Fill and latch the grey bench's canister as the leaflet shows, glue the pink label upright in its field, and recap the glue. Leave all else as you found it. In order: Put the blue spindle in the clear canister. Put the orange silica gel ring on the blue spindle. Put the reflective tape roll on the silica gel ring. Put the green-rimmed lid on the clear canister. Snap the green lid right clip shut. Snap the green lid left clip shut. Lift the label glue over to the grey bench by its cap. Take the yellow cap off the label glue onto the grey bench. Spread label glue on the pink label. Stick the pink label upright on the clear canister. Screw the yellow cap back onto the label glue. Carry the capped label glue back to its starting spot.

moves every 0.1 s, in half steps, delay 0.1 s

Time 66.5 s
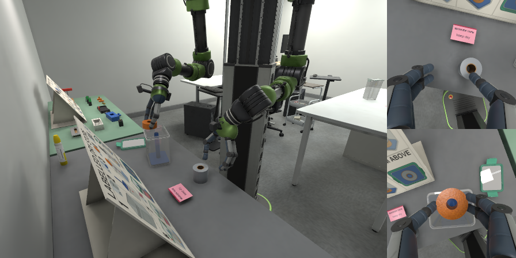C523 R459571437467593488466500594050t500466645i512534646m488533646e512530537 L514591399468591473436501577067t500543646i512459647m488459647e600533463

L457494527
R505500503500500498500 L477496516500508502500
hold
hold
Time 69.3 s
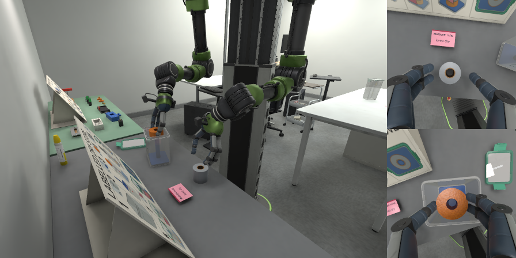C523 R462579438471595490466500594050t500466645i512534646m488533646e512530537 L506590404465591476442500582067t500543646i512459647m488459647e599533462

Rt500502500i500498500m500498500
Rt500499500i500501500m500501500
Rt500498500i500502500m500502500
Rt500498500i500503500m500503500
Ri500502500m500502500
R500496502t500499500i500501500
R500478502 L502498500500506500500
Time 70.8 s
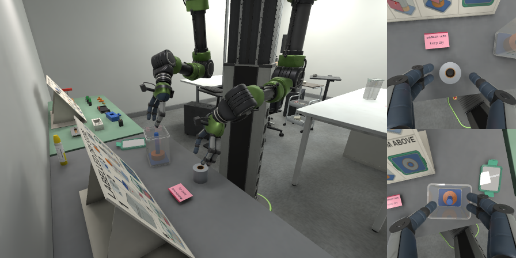C523 R459569439467594489450493586056t500463645i512537647m488536647e512531533 L506590404461591484463500593067t500543646i512459647m488459647e595533458

R453488526514452515500
R450492529512452515500 L500498502
R446492530512452515500
R444496531512452515500
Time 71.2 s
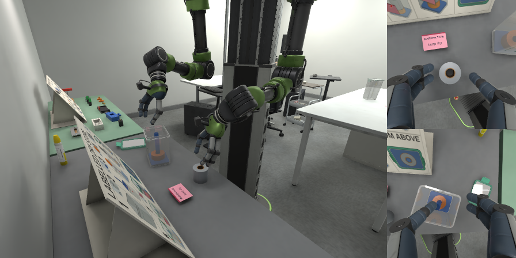C523 R453567443463592487432483572056t500463645i512537647m488536647e512531530 L507590404460590485465500594067t500543646i512459647m488459647e594533458

R444498533515454517500
R445502535515454517500
R447506534513454517500
R451512535513454517500
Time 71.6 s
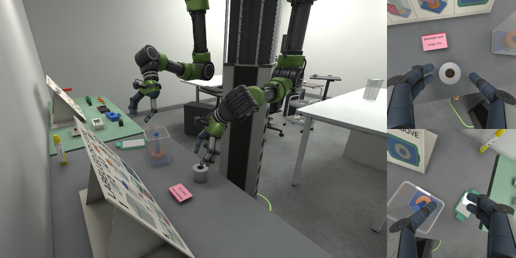C523 R444567448459590483418472550056t500463645i512537647m488536647e511532525 L506590404460590485466500594067t500543646i512459647m488459647e594533458

R455518534513454517500
R460528531515454517500
R466536527515454517500
R473544523515452517500
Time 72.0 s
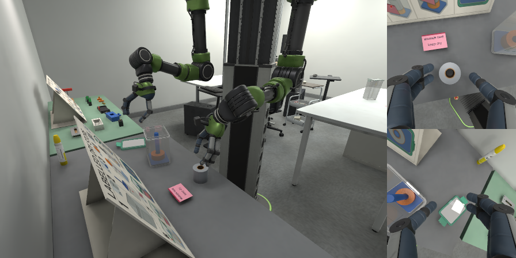C523 R435570453456587478411460523056t500463645i512537647m488536647e510532522 L506590404460590485465500594067t500543646i512459647m488459647e594533458

R479548522515452517500
R485548520517454516500
R488548519518454516500
R490546519520454514500
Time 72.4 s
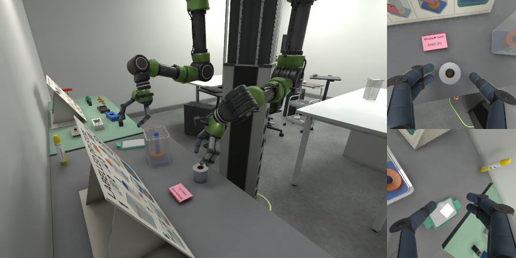C523 R431577456454585473412453499056t500463645i512537647m488536647e510532522 L506590404460590485465500594067t500543646i512459647m488459647e594533458

R490544519519454512500
R492540518519454512500
R492536518521454511500
R494532518521454509500
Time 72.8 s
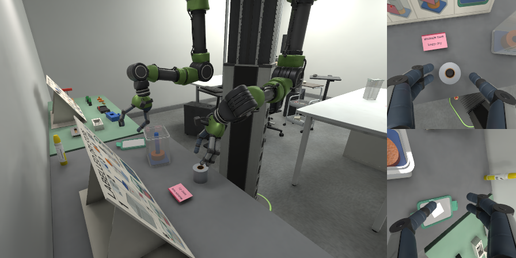C523 R430585459456585470421448469056t500463645i512537647m488536647e509533522 L506590404460590485465500594067t500543646i512459647m488459647e594533458

R494530518523454509500
R494528518522454507500
R494524518522454507500
R494522518524454504500
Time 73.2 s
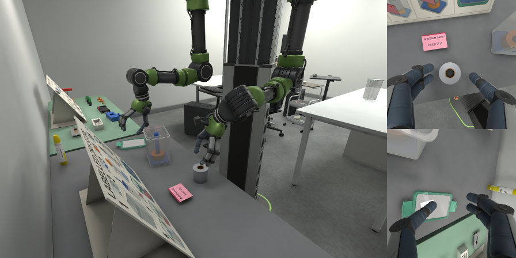C523 R429590461459586470432449447056t500463645i512537647m488536647e508533521 L506590404460590485465500594067t500543646i512459647m488459647e594533458

R494518518524454504500
R494516516523454502500
R494514516523456500500
R494512516525456500500
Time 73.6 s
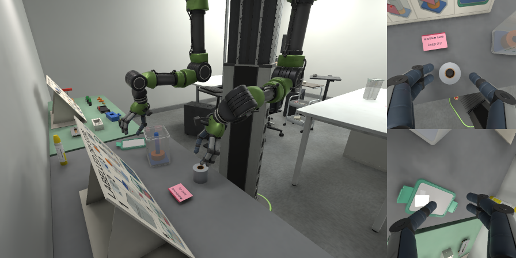C523 R427593464466590471452457423056t500463645i512537647m488536647e506533519 L506590404460590485465500594067t500543646i512459647m488459647e594533458

R496510516524456498500
R495508514524454496500
R495506514523454494500
R495504514525454494500
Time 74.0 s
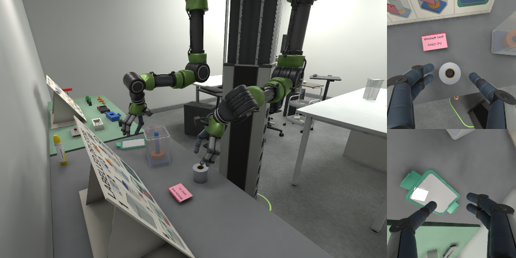C523 R427595467474593476473469409056t500463645i512537647m488536647e503533518 L506590404460590485465500594067t500543646i512459647m488459647e594533458

R495504514525456492500
R495504514524456490500
R495502514524456488500
R495502514524458488500
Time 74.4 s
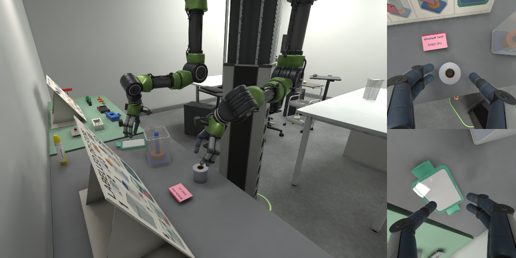C523 R426596469484597483496482402056t500463645i512537647m488536647e500533515 L506590404460590485465500594067t500543646i512459647m488459647e594533458

R497502513525458485500
R497500511523462486500
R498500509521466486500
R498500509516474490500
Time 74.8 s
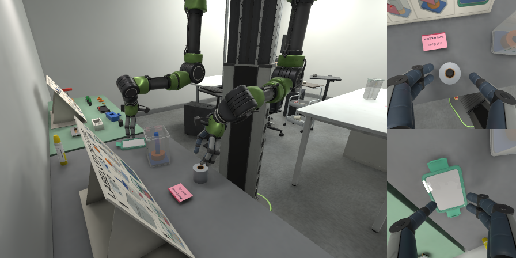C523 R425597471494599492515493401056t500463645i512537647m488536647e498533513 L506590404460590485465500594067t500543646i512459647m488459647e594533458

R498500507513480493500
hold
R500498502503494497500
hold
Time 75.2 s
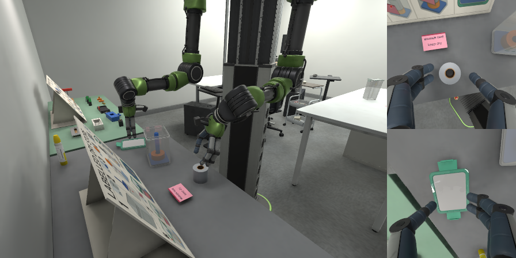C523 R425597472500600500528500404056t500463645i512537647m488536647e495533511 L506590404460590485465500594067t500543646i512459647m488459647e594533458

hold
hold
L502520500500500498500
L502540500
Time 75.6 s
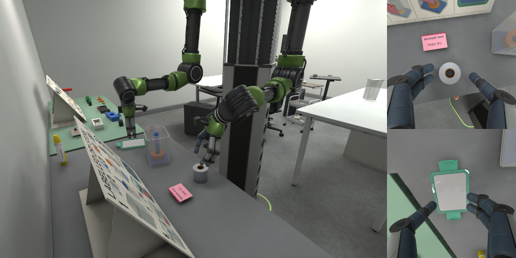C523 R425597472500600500528500404056t500463645i512537647m488536647e495533511 L506590404460590485465500594067t500543646i512459647m488459647e594533458

L502556500
L502558500
L502550501
L502540501
